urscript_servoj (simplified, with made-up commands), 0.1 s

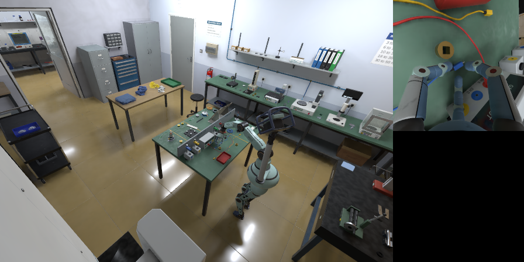R joints 21 60 64 36 76 -76, 572 -76 51, -9 62 -78, 80 51 31, 29, tips 0 -22 146, 20 11 147, -19 11 146. Torso joints 308. Base. Camera -149 1499 1551, 45 -66 -61, -80 -59 5
servoj([0.3615, 1.0403, 1.1122, 0.6280, 1.3281, -1.3258])
rq_move(203)
set_thumb([0.000, -0.022, 0.146])
set_index([0.020, 0.011, 0.147])
set_middle([-0.019, 0.011, 0.146])
set_torso([0.308])
set_base([0.000, 0.000, 0.0000])

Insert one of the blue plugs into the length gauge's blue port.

servoj([0.3502, 1.0573, 1.0893, 0.6313, 1.3264, -1.3129])
rq_move(204)
set_thumb([0.000, -0.023, 0.145])
set_index([0.020, 0.012, 0.147])
set_middle([-0.020, 0.012, 0.146])
